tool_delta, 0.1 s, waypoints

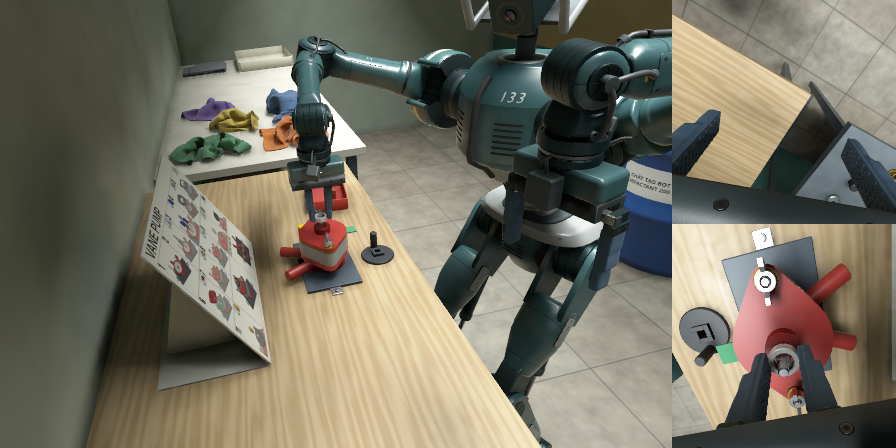R -71 494 918, 0 100 1, -97 0 -23, 26. L 232 335 483, 0 100 0, 50 0 -86, 110. Base. Camera 624, -4 49 87, 100 8 0

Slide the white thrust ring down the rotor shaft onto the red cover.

R500500508500500500490 L500500500 B501500500
